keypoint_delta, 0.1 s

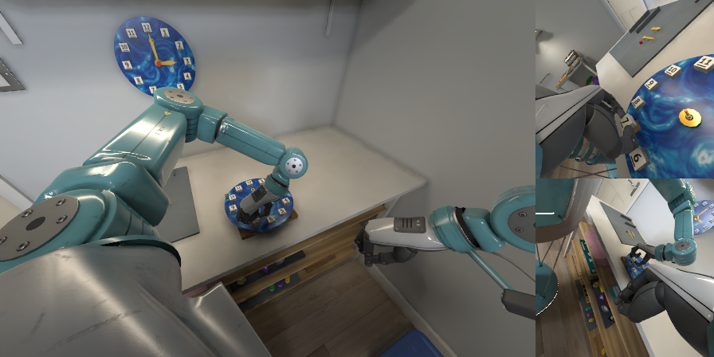R 209 361 166, 0 100 0, -85 0 53, 0, tips 11 42 121, 22 48 125, 3 51 126. L -38 453 327, 0 100 0, 90 0 43, 9, tips 19 -30 107, 18 -62 108, 7 -45 63. Base. Head 47 41. Camera 503, 0 66 76, 100 0 0

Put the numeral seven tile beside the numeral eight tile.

R500500500t499500500i500499500m500499500 L502505497490500501506500509t500495498i500508495m500500500 B500500500
